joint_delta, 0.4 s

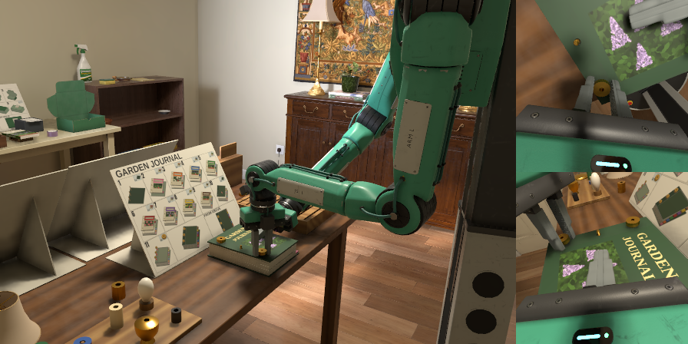R joints 17 31 -70 74 -11 21 -142, 456 -36 60, 39 87 -31, 91 -41 -1, 0. L joints -1 -6 -22 89 -6 -91 150, 420 52 61, -1 -1 -100, -79 -61 1, 24. Torso joints 884. Base. Camera 131 1123 612, 26 -92 -29, -96 -28 3

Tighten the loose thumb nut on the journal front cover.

R508498482489496479511501 L520542452500551496375492 T499 B500500500
